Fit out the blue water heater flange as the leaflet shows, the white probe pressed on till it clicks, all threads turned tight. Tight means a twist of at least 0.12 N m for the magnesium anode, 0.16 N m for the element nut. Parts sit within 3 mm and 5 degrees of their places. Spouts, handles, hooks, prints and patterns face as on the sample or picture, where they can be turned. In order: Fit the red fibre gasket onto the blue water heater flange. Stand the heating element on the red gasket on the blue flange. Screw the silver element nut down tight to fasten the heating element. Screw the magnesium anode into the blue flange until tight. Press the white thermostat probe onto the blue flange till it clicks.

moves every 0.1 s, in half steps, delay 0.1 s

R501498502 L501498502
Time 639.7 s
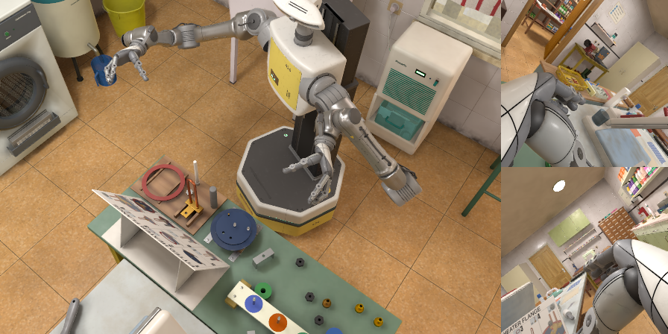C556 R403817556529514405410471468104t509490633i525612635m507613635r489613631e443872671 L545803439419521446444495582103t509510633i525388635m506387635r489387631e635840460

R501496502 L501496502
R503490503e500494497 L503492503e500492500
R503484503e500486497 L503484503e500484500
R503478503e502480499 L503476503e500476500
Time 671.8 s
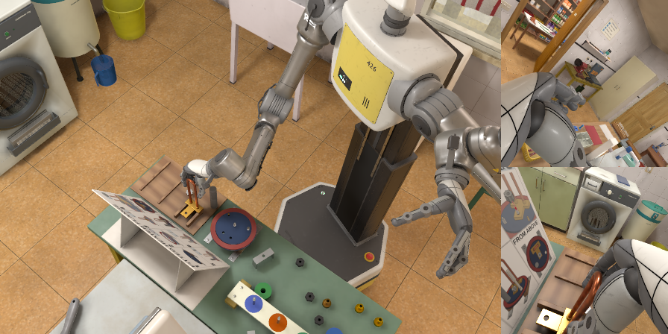C556 R461853463482597482427499568032t513516634i516581635m507547580r489543572e533822530 L587711348419522446444495582103t509510633i525388635m506387635r489387631e677747369

Rt501504500i500495500
Rt501504500i500495500
Rt501504500i500499500
Rt500501500i500498500
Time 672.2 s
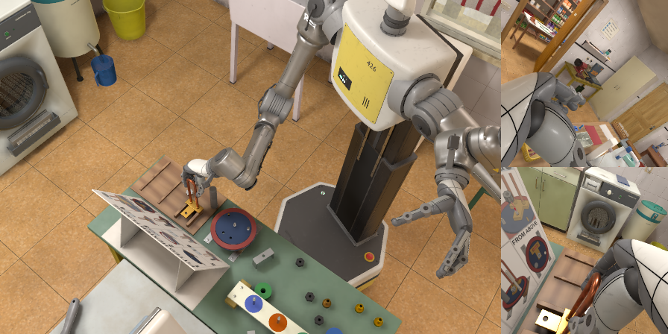C556 R461853464482597482427499568024t514522634i516576636m507547580r489544571e533822530 L587710348419522446444495582103t509510633i525388635m506387635r489387631e677747369

Rt500508499i501491498m500500499r500500499
R501494502t501515497i502483496m500500497r500500497
R501486502t502520495i503479494m500500496
R501472502t501520495r500500497
R501460502t502521495i503479494m500500497r500500497
R501454504t501521495m500500497r500500497
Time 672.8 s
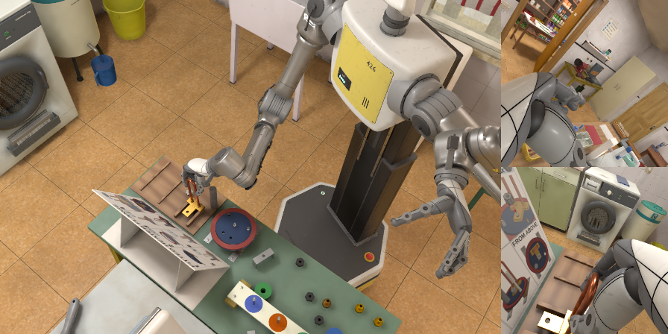C556 R461850463482597481427499568021t514523634i517574635m507547576r489544568e533821530 L587711348419522446444495582103t509510633i525388635m506387635r489387631e677747369

R501452502t501521495m500500497r500500497
R501466502t501521495m500500497r500501497
Rt502521495m500500497r500501497
Rt502521495m500500497r500501497
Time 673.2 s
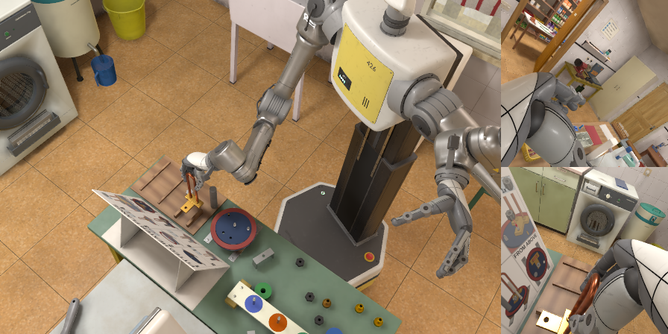C556 R461842463482597481427499568021t514523634i517574635m507547573r489544565e532821528 L587710348419522446444495582103t509510633i525388635m506387635r489387631e677747369

Rt502521495m500500497r500501497
Rt502521495m500501498
Rt502521495m500501498r500501498
R503496505t502521495m500501499r500501499
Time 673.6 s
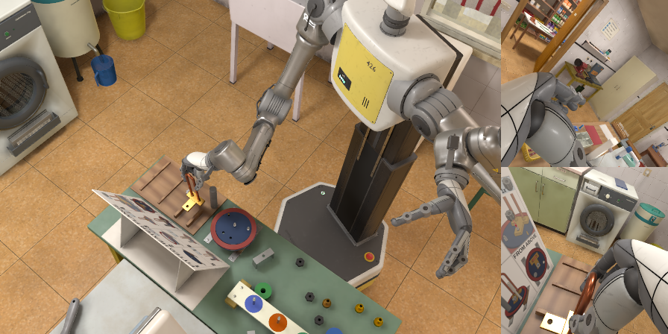C556 R461842463482597482427499568021t514523634i517574635m507547569r489546561e532820528 L587711348419522446444495582103t509510633i525388635m506387635r489387631e677747369

Rt502521495m500501499
Rt502521495
Rt502521495
Rt502521495
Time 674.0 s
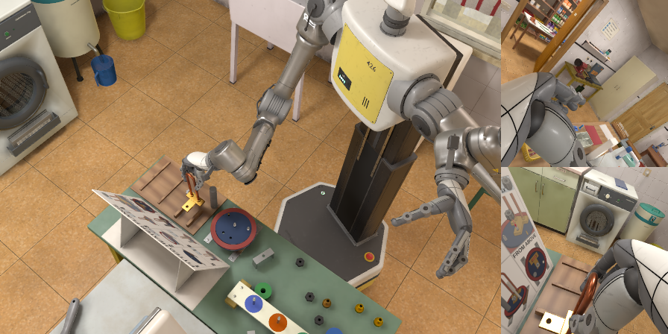C556 R461843464482597482427499568022t514523634i517574635m507549568r489546560e532821528 L587711348419522446444495582103t509510633i525388635m506387635r489387631e677747369

Rt502521495
R501492502500498500500t502521495
R501488504500496500500t502521495
R502482507500490500500t502521495
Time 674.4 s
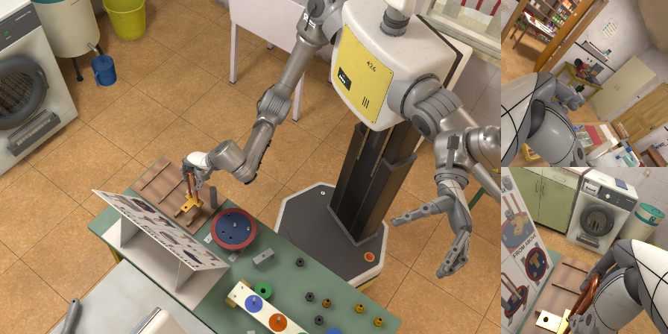C556 R461842464482597482426499568022t514523634i517574635m507549568r489546560e532821528 L587711348419522446444495582103t509510633i525388635m506387635r489387631e677747369

R502476507498484500500t502521495e486500521
R502472507498476500500t502521495
R500468506500468500500t502521495
R500464506498462501500t502521495
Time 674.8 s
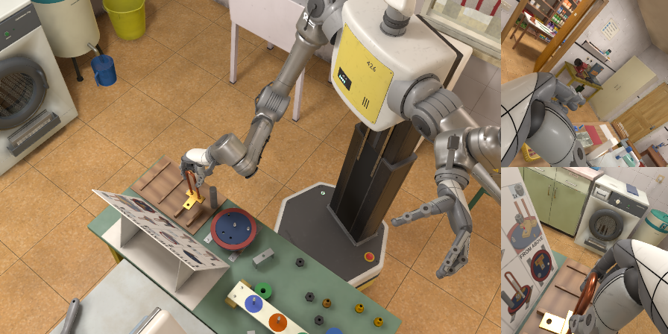C556 R462839464485597479419500559022t514523634i517574635m507549568r489546560e530821533 L587711348419522446444495582103t509510633i525388635m506387635r489387631e677747369

R500460506498454501500t502521495
R502460509498448500500t502521495e469494556
R502462509498444500500t502521495e464490561
R502466507498444500500t502521495e464488561
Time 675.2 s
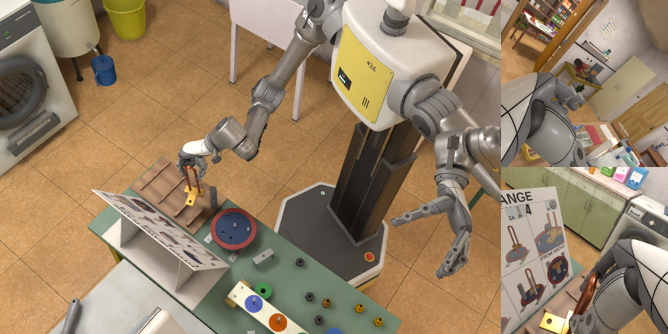C556 R462832465492596475404500529022t514523634i517574635m507549568r489546560e525821543 L587711348419522446444495582103t509510633i525388635m506387635r489387631e677747369

R501466504498442500500t503521495
R501466504496440499500t503521495
R503468503496440499500t503521495i502480494
R503472503496440499500t503521495
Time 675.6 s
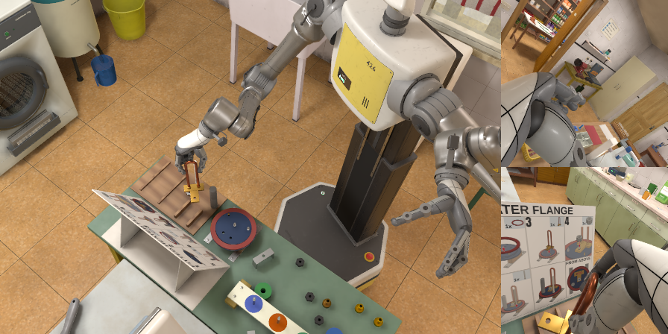C556 R462826465503596473401500487022t514523634i517574635m507549568r489546560e517817555 L587710348419522446444495582103t509510633i525388635m506387635r489387631e677747369

R504472501496442499500e450462549
R504472499496442499500
R504474499499440498500
R504476499499440498500t503521495
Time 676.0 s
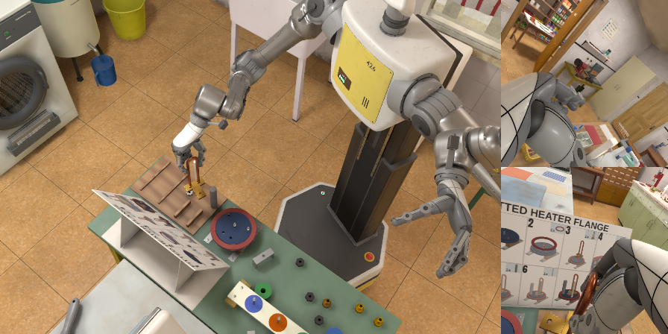C556 R464821464515596476416500446022t514523634i516574635m507549568r489546560e508810565 L587710348419522446444495582103t509510633i525388635m506387635r489387631e677747369

R505476495497442497500t503521495
R506478493497442497500t503521495
R508480492497440497500t503521495
R510482492499440498500t503521495
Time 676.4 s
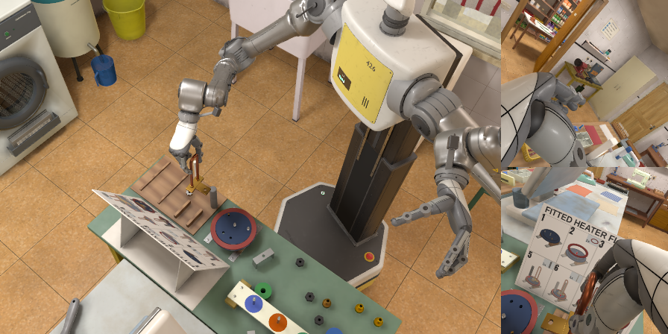C556 R466817463525596484447500415022t514523634i516574635m507549568r489546560e498800570 L587710348419522446444495582103t509510633i525388635m506387635r489387631e677747369

R511484488499442498500t503521495
R514488487499442498500t503521495
R517490484499440498500t503521495
R517494480500440498500t503521495
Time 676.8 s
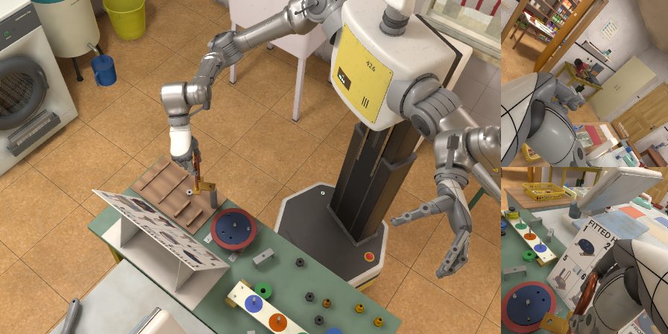C556 R469815461530595496488500401022t514523634i516574635m507549568r489546560e489791566 L587711348419522446444495582103t509510633i525388635m506387635r489387631e677747369

R520498476500442498500t503521495
R528506472500442498500t502521495
R534514465500442498500t502521495
R537524458500446498500t502521495
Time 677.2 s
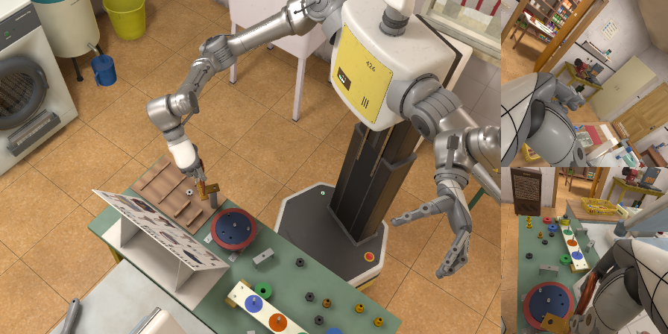C556 R473816456530595510532500405022t514523634i516574635m507549568r489546560e483784552 L587711348419522446443495582103t509510633i525388635m506387635r489387631e677747369

R543532453500452498500t502521495
R545540452500460500500t502521495
R543546451500468500500t502521495
R541546453500474500500t502521495
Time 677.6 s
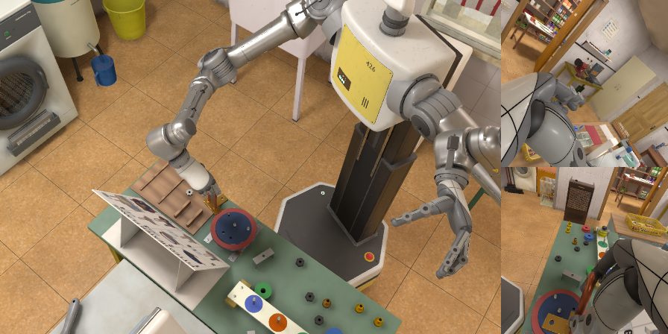C556 R481824446526594520563499423022t514523634i516574635m507549568r489546560e484783534 L587711348419522446443495582103t509510633i525388635m506387635r489387631e677747369

R537542458500480502500t502521495
R532536465500488502500t502521495
R525530473t502521495
R519520482500498502500t502521495
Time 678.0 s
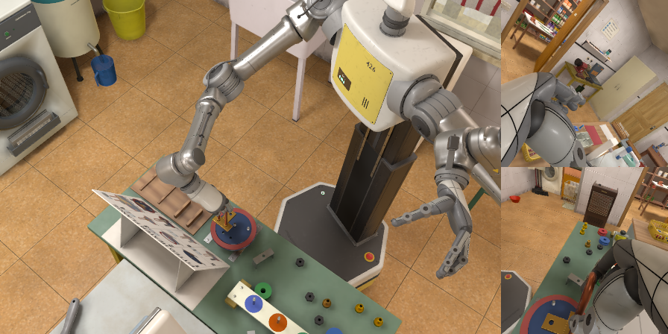C556 R489835437523594524575499433022t514523634i516574635m507549568r489546560e489783519 L587711348419522446443495582103t509510633i525388635m506387635r489387631e677747369

R513510491t502521495
R507504496t502521495
Rt502521495
Rt502521495
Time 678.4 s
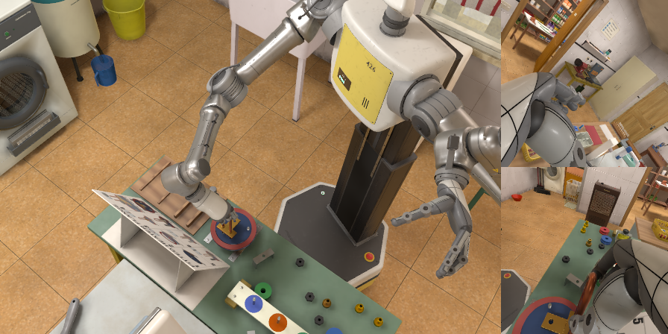C556 R492839433522594525575500434022t514523634i516574635m507549568r489546560e492784516 L587711348419522446444495582103t509510633i525388635m506387635r489387631e677747369

Rt502521495
Rt502521495
Rt502521495
Rt502521495
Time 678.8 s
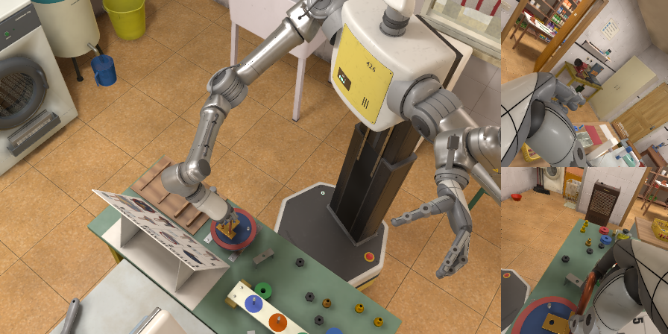C556 R492839433522594525575500434022t514523634i516574635m507549568r489546560e492784516 L587711348419522446444495582103t509510633i525388635m506387635r489387631e677747369

R501492502t502521495
Rt502521495
Rt502521495
Rt502521495
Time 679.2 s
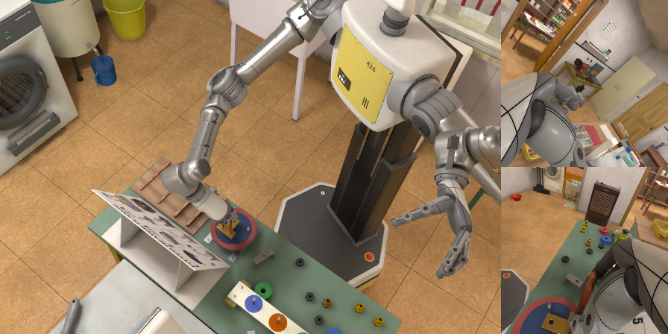C556 R492839433522594525575500434022t514523634i516574635m507549568r489546560e492784516 L587711348419522446444495582103t509510633i525388635m506387635r489387631e677747369

Rt502521495
Rt502521495
R501498504t502521495
R501504504500498498500t502521495
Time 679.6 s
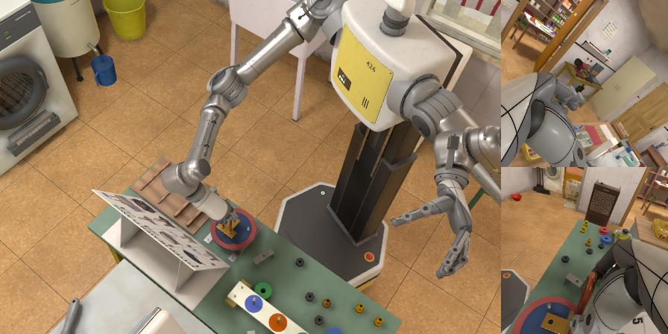C556 R492838433522594525575500434022t514523634i516574635m507549568r489546560e492784516 L587711348419522446444495582103t509510633i525388635m506387635r489387631e677747369

R503506505t502521495
R503504503500498498500t502521495
R501502502t502521495
R501500502500498500500t502521495
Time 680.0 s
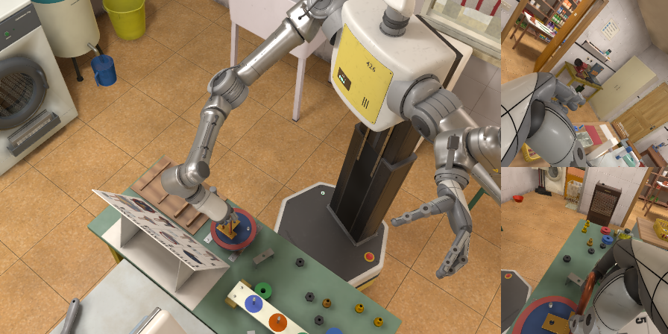C556 R492841434523594525576499435022t514523634i516574635m507549568r489546560e492785515 L587711348419522446444495582103t509510633i525388635m506387635r489387631e677747369

R501498502t501521495
R501498502t501521495
R501500502t501521495
Rt501521495
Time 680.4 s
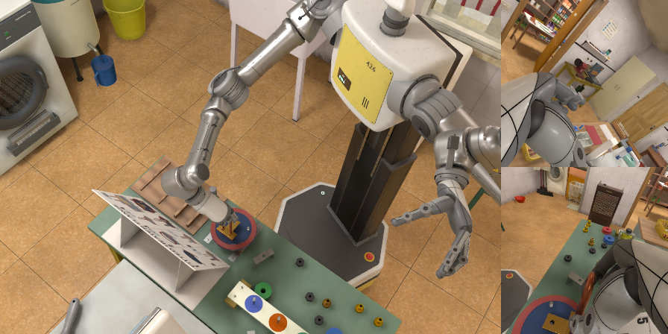C556 R492842433523594526576499436022t514523634i516574635m507549568r489546560e493785514 L587711348419522446444495582103t509510633i525388635m506387635r489387631e677747369

R501498504t501521495
R501496504t501521495
Rt501521495
Rt501521495
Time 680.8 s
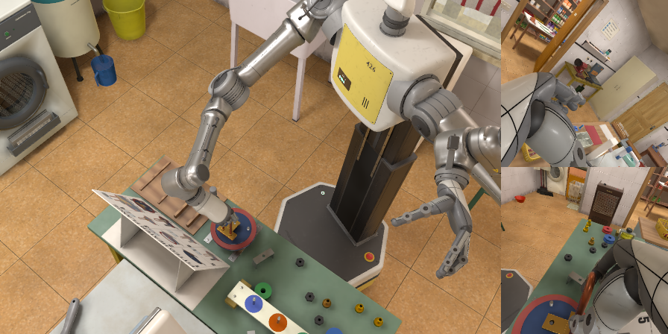C556 R492842434523594526576499436022t514523634i516574635m507549568r489546560e493785514 L587711348419522446444495582103t509510633i525388635m506387635r489387631e677747369

Rt501521495
R501496502t501521495
R501496502500498498500t501521495
R501498502500500498500t501521495
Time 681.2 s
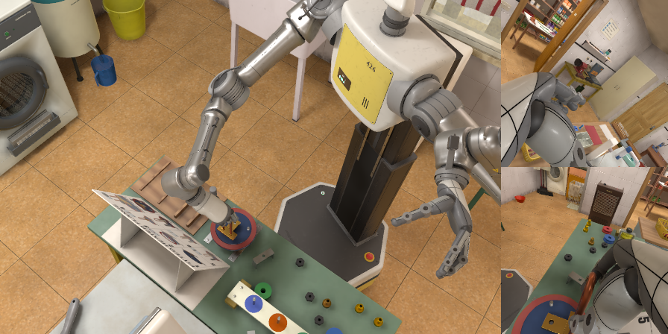C556 R492842433523594526576499436022t514523634i516574635m507549568r489546560e493785514 L587711348419522446444495582103t509510633i525388635m506387635r489387631e677747369

R501498502500504500500t501521495
R501500504t501521495
R501500504500500500500t501521495
R501498504500498500500t501521495
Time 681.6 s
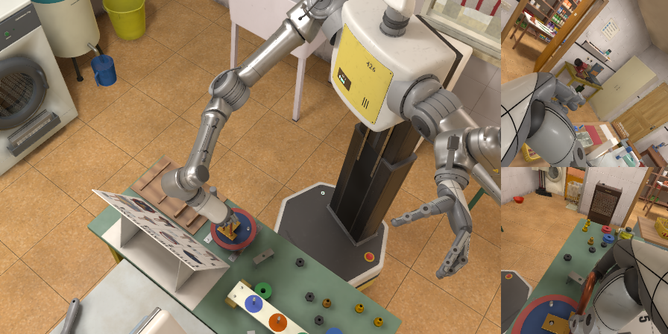C556 R492843433523594526576499435022t514523634i516574635m507549568r489546560e493785514 L587711348419522446444495582103t509510633i525388635m506387635r489387631e677747369

R501496502t501521495
Rt501521495
Rt501521495
Rt501521495
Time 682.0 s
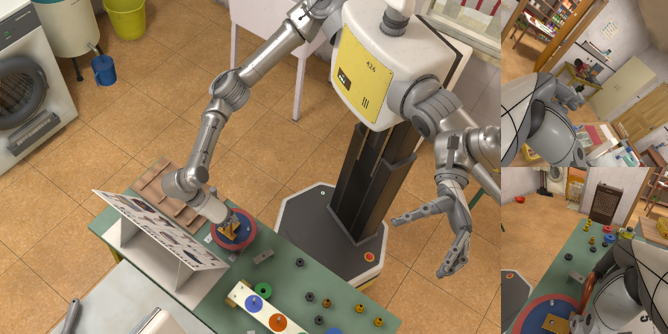C556 R492844433523594526576499435022t514523634i516574635m507549568r489546560e494785513 L587711348419522446444495582103t509510633i525388635m506387635r489387631e677747369

R501498502t501521495
R501502502t501521495
R501504502500500502500t501521495
R501506502t501521495
R501508502t501521495
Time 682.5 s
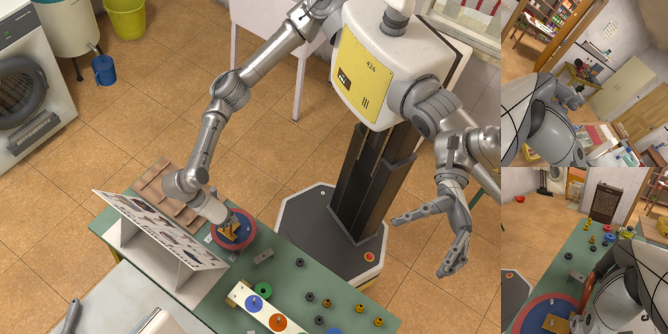C556 R492845433523594526576499435022t514523634i516574635m507549568r489546560e494785513 L587711348419522446444495582103t509510633i525388635m506387635r489387631e677747369

R501506504t501521495
Rt501521495
Rt501521495
Rt501521495
Rt501521495
R503500503t500516496i502485496
Rt500505499i501495499
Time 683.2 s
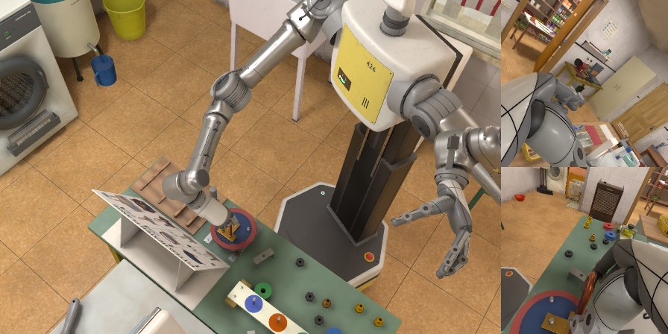C556 R492847433522594526576500435022t514523634i516574635m507549568r489546560e495786512 L587711348419522446444495582103t509510633i525388635m506387635r489387631e677747369

Rt500499500i500501500
hold
R501496504t500499500i500501500
R501490504
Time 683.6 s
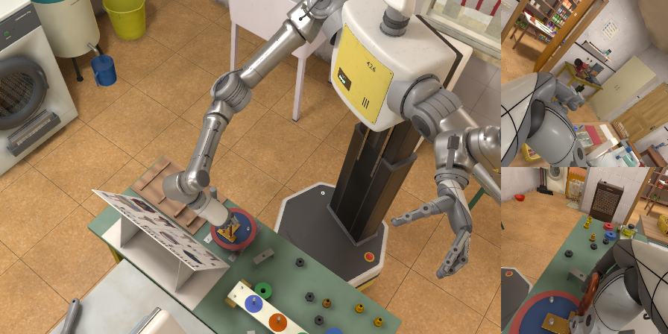C556 R492847433522594526576500435024t514522634i516575635m507549568r489546560e495786512 L587711348419522446444495582103t509510633i525388635m506387635r489387631e677747369

R501480504
R501466504
R501452502t500501500
R500440502
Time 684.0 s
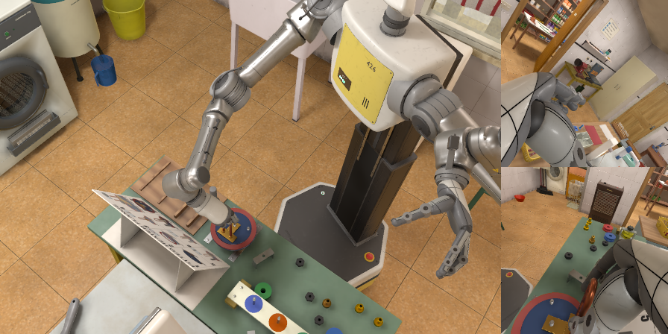C556 R492844434522594526576500435025t514521634i516576635m507549568r489546560e494785513 L587711348419522446444495582103t509510633i525388635m506387635r489387631e677747369

R499436506
R489452518t500501500
R475476533t500501500i500501500m500499504r500499503
R463496550498502501500t500501500m500499506r500499506
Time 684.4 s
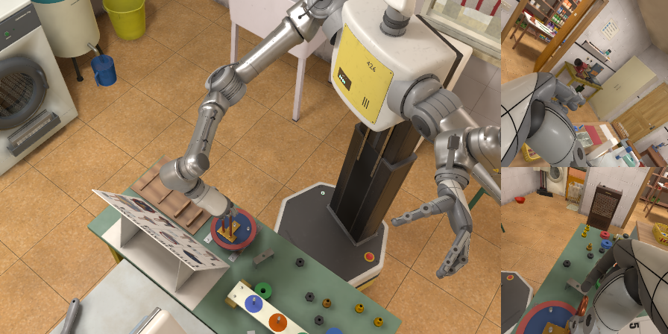C556 R491832435522594526576500435024t514522634i516576635m507549568r489546560e490782517 L587711348419522446444495582103t509510633i525388635m506387635r489387631e677747369

R449508565495502503500t500501500m500500506
R439520578492504506500t500501500i500501500m499500507r500499506
R433532586490506508500m499500506r500499505
R433544586489506510500m500500502r500498505
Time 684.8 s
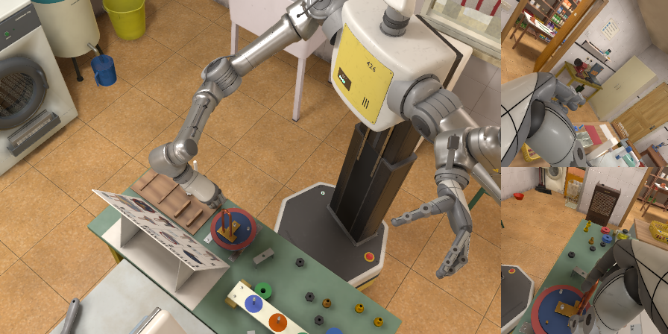C556 R480834447520595522575499434023t514523634i516577636m507548575r489545566e486784528 L587711348419522446444495582103t509510633i525388635m506387635r489387631e677747369

R435554585489506512500m500500502
R439564579489506512500m500500502
R442572574489506512500m500500502
R450580566489506512500m500500502
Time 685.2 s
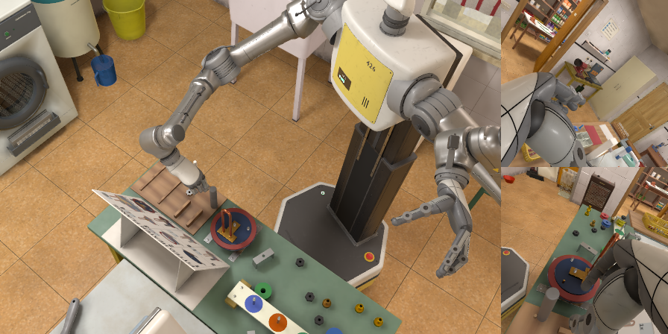C556 R466845464514598513572499430023t514524634i516578636m507547578r489543571e486788544 L587710348419522446444495582103t509510633i525388635m506387635r489387631e677747369

R459586558491506510500
R470580544496504507500
R483570529497502505500
R492556515
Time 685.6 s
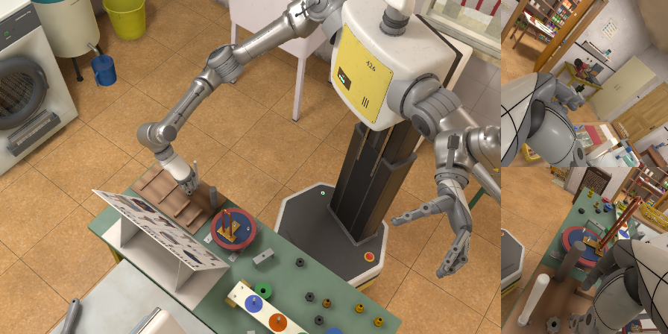C556 R456863476508599506569499428023t514524634i516578636m507547580r489543571e489793550 L587710348419522446444495582103t509510633i525388635m506387635r489387631e677747369

R498540508
R501520504
hold
R501498502
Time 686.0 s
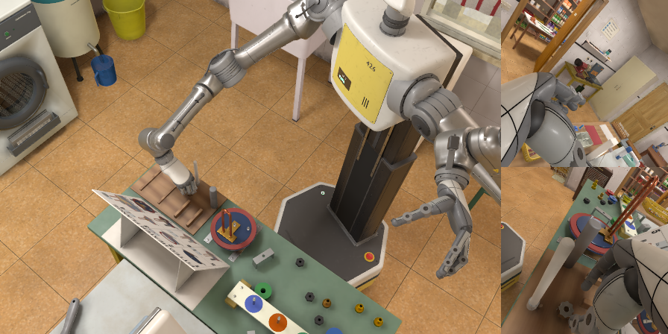C556 R455872477507600506569499427023t514524634i516578636m507547580r489543571e491795547 L587711348419522446444495582103t509510633i525388635m506387635r489387631e677747369

hold
R502500500t500501500i500498500
R503514503t500504499i500496499
R505530503t500501500i500499500
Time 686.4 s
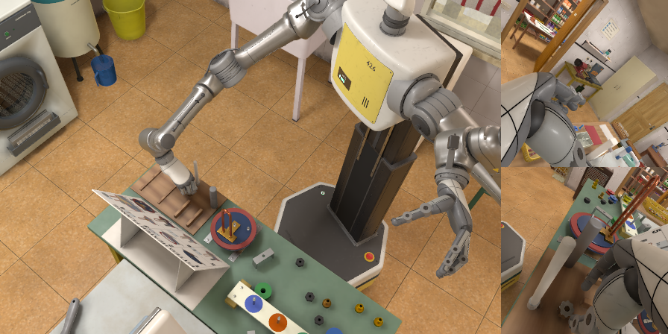C556 R455873477507600506569500427022t514524634i516578636m507547580r489543571e491795547 L587710348419522446444495582103t509510633i525388635m506387635r489387631e677747369

R505538505501500502500
R503534505
R505528505
R503522505
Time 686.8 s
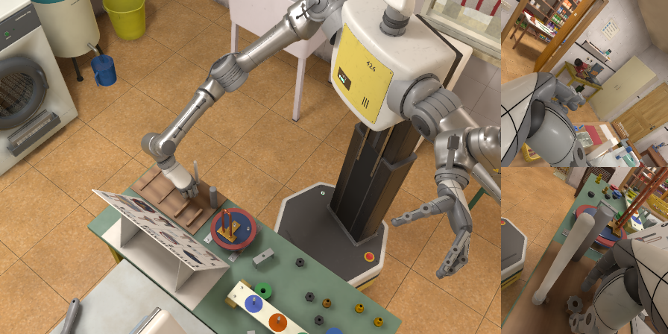C556 R456880478506600506569501428021t514525634i516577636m507547580r489543571e493796543 L587711348419522446444495582103t509510633i525388635m506387635r489387631e677747369

R503512505
hold
hold
hold
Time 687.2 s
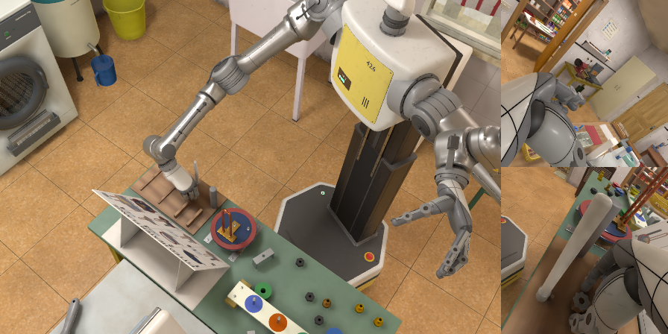C556 R456883478506600506569501428021t514525634i516577636m507547580r489543571e494797541 L587711348419522446444495582103t509510633i525388635m506387635r489387631e677747369

R501500504499500498500t501503500i500496500
Rt501504500i500495500
Rt501504500i500494500
Rt501504500i500494500
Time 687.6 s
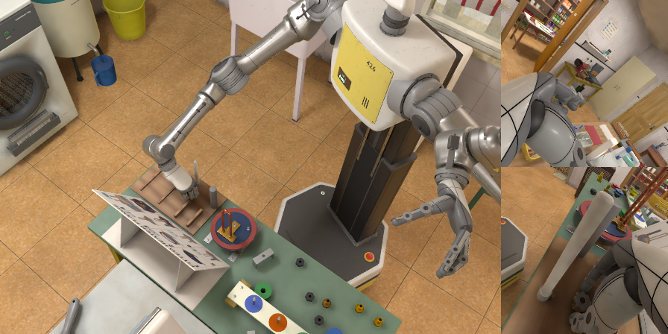C556 R456883478507600506569500428018t515527634i517574636m507547580r489543571e493797541 L587710348419522446444495582103t509510633i525388635m506387635r489387631e677747369

R501498502t501503500i500494500
Rt500503500i500494500
Rt500502500i500496499
Rt500509498i501491497m500500498r500500498
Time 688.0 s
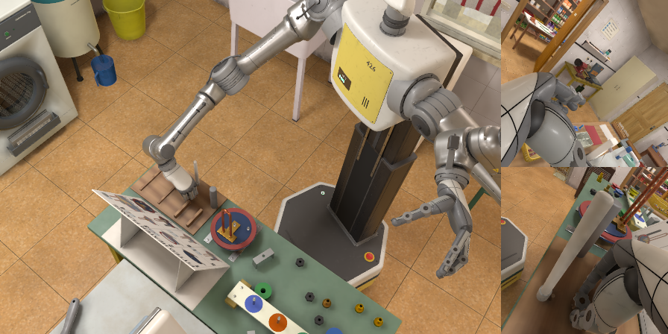C556 R456883478507600506569500428012t515530634i517569636m507547580r489543571e493797540 L587710348419522446444495582103t509510633i525388635m506387635r489387631e677747369

R501492502t501515496i502486495m500500496r500500497
R500486502t502518495i503484495r500500497
R498474501t502519495i503484495m500500497r500500497e489488510
R498464500t502518495m500500497r500500497
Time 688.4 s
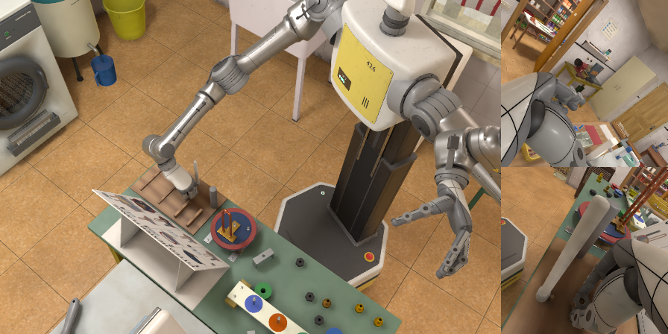C556 R456882478507600506569500428010t515531634i517567635m507548577r489543569e493797541 L587711348419522446444495582103t509510633i525388635m506387635r489387631e677747369

R498458500t501518495m500500497r500500497
R499460498t501517495i502483494m500500497r500501497
R498474500t501517495m500500497r500501497
Rt501517495m500500497r500501497
